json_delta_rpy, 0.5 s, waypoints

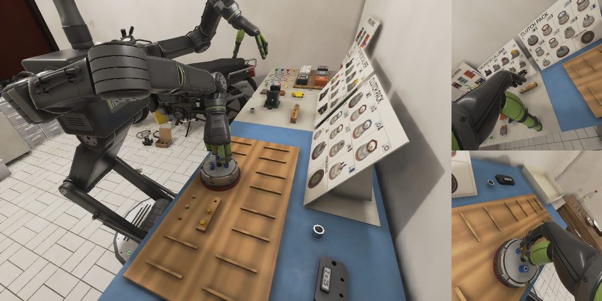R 478 -87 105, 1 0 -100, 29 -96 0, 4, tips 15 39 124, 25 56 125, 6 58 126, -10 41 57, -21 41 51. L 496 293 316, 0 0 -100, -100 0 0, 96, tips 15 12 123, 21 -106 124, 4 -106 125, -13 -107 122, -28 -104 102. Base. Camera 624 -566 505, -23 77 -60, 97 24 -7

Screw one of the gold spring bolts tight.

{"right": {"position": {"x": 0.4, "y": -3.2, "z": -1.7}, "rotation": {"roll": 0.6, "pitch": 0.6, "yaw": -66.8}, "grip": 0.00, "thumb": {"thumb_x": 1.4, "thumb_y": 17.2, "thumb_z": -6.8}, "index": {"index_x": -2.2, "index_y": -7.3, "index_z": -2.9}, "middle": {"middle_x": -1.0, "middle_y": -8.6, "middle_z": -4.9}, "ring": {"ring_x": -0.5, "ring_y": 1.8, "ring_z": -1.2}, "little": {"little_x": 0.4, "little_y": 0.0, "little_z": -0.1}}, "left": {"position": {"x": 0.1, "y": -0.5, "z": 0.2}, "rotation": {"roll": 0.1, "pitch": -0.1, "yaw": 0.0}}}
